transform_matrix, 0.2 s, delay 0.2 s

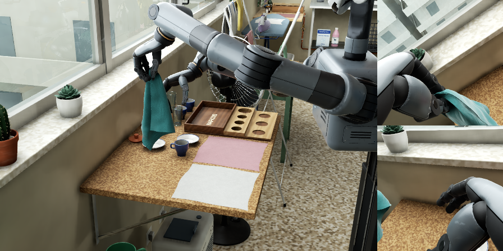R 618 -221 229, 13 63 -76, 98 -20 -1, 78, tips 17 0 123, 28 94 125, 6 94 124, -17 94 121. L 667 -37 381, -1 -9 -100, -98 21 -1, 0, tips 16 -39 124, 24 -50 125, 6 -45 123, -13 -48 121. Base. Camera 448 1346 794, 6 -92 -39, -100 -7 0
right matrix: 0.157 0.980 0.126 0.618 0.748 -0.201 0.633 -0.221 0.645 -0.005 -0.764 0.229; gripper: 0.078; thumb: 0.017 0.000 0.123; index: 0.028 0.094 0.125; middle: 0.006 0.094 0.124; ring: -0.017 0.094 0.121
left matrix: -0.207 -0.978 -0.010 0.667 -0.974 0.207 -0.093 -0.037 0.093 -0.010 -0.996 0.381; gripper: 0.000; thumb: 0.016 -0.039 0.124; index: 0.024 -0.050 0.125; middle: 0.006 -0.045 0.123; ring: -0.013 -0.048 0.121
base: 0.000 0.000 0.000

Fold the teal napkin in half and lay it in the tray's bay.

right matrix: 0.214 0.954 0.211 0.621 0.704 -0.300 0.644 -0.211 0.678 0.011 -0.735 0.238; gripper: 0.052; thumb: 0.017 0.015 0.123; index: 0.027 0.081 0.125; middle: 0.006 0.081 0.124; ring: -0.016 0.082 0.121
left matrix: -0.091 -0.996 0.001 0.670 -0.992 0.090 -0.087 -0.039 0.086 -0.008 -0.996 0.382; thumb: 0.022 -0.075 0.106; index: 0.022 -0.028 0.115; middle: 0.006 -0.037 0.119; ring: -0.012 -0.048 0.121
